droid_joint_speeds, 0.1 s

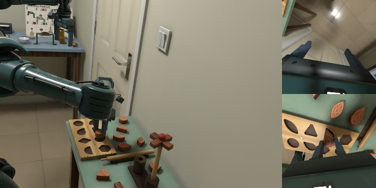R joints 88 72 -105 118 -99 75 45, 375 -316 855, 0 0 -100, 4 -100 0, 35. L joints 113 32 -98 81 -71 97 -131, 513 165 1093, 0 0 -100, 0 100 0, 110. Torso joints 377. Base. Camera -249 -979 1465, 72 56 -42, 66 -74 15

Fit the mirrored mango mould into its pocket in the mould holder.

[-0.07, -0.01, -0.02, -0.05, -0.05, -0.08, -0.02, 0.73, 0.00, 0.00, 0.00, 0.00, 0.00, 0.00, 0.00, 0.00, 0.000, 0.000, 0.000, 0.00]
